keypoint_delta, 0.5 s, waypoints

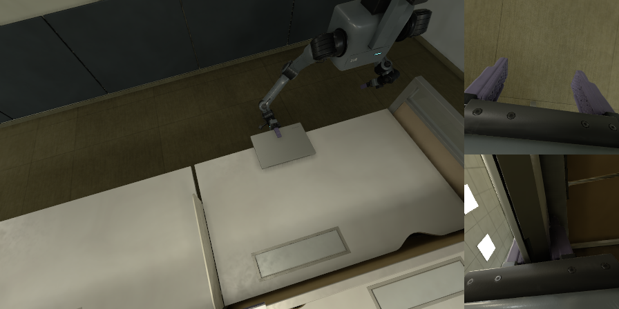R 202 1248 757, 26 -5 -96, 1 100 -5, 26. L 898 1249 1170, -13 85 51, 97 0 25, 94. Base. Camera 2000, -8 89 46, 100 9 0

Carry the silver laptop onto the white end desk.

R498496501502500498501525502 L499500499 B500500500
